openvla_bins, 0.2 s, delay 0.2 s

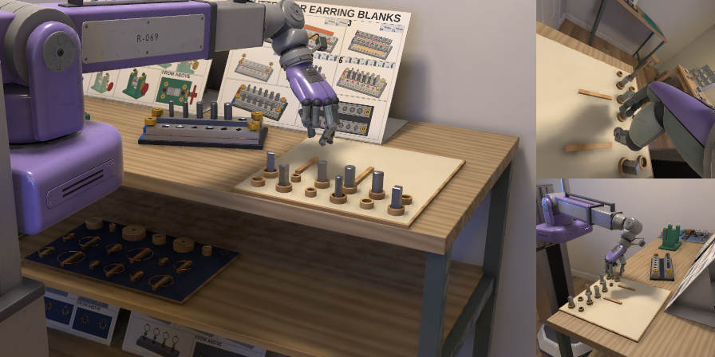R 98 -85 1671, -3 92 39, 56 33 -75, 30, tips 15 25 122, 24 70 123, 6 70 123, -9 32 79, -18 32 70. Base. Camera 626, 1 -93 -37

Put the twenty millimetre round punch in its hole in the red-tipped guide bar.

139 136 114 128 128 128 80 128 128 128 128 128 128 128 128 128 128 128 128 128 128 128 128 128 128
